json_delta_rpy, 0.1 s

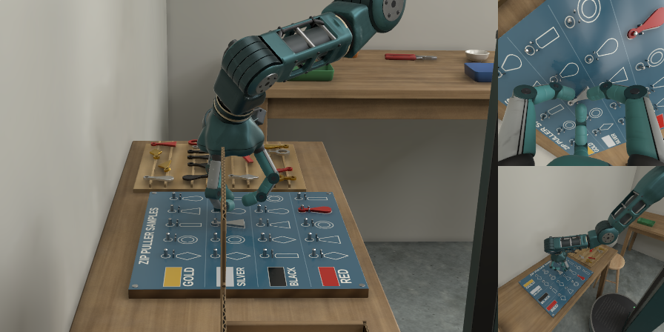R 433 240 837, -7 0 -100, -50 86 3, 21, tips 0 -19 136, 16 9 137, -16 10 136. Base. Camera 461 1393 1302, -4 -94 -33, -100 4 2

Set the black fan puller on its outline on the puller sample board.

{"arm": {"position": {"x": 2.8, "y": -17.9, "z": 3.3}, "rotation": {"roll": 0.1, "pitch": -0.6, "yaw": 0.0}, "grip": 0.15}}
